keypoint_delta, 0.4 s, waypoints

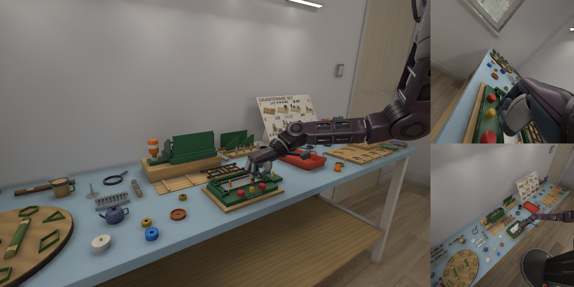R 113 298 579, -31 95 -8, -92 -32 -24, 0, tips 18 37 68, 14 41 105, 5 36 62, -8 34 56, -19 33 50. Base. Camera 355, 0 29 96, 100 1 0

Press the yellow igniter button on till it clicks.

R503522500504501501495498499t500500500i500500500m500500500r500500500l500500500
